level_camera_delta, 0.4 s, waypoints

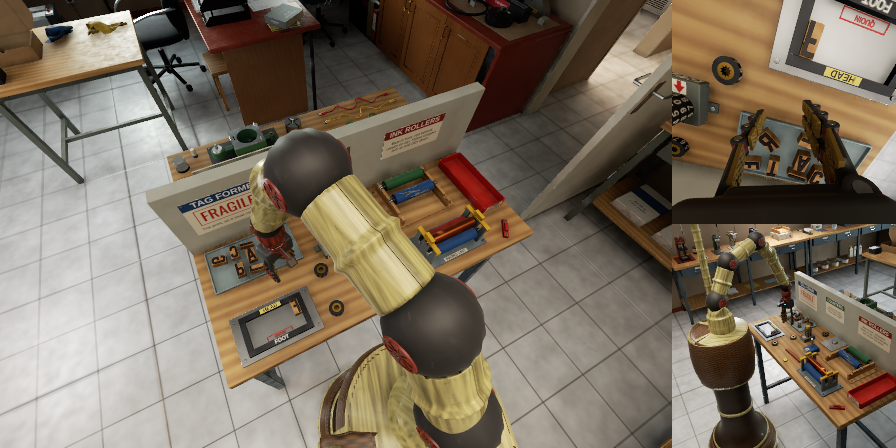R -170 922 410, 1 100 -1, -71 0 -71, 60. Base. Camera 1000, 0 85 53, 100 0 0

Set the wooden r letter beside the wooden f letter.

R475500565500585500500 B500500500
